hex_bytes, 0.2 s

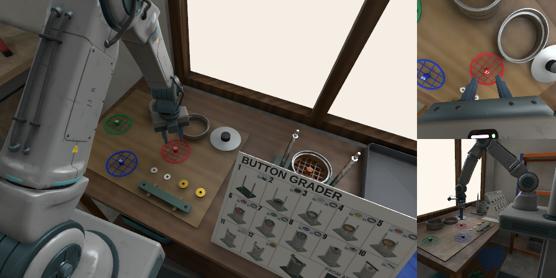R -111 668 537, 0 100 0, 96 0 29, 41. Base. Camera 753, 1 78 63, 100 -2 0

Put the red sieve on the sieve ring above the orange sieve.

7FB80287E8008008009FD800800800
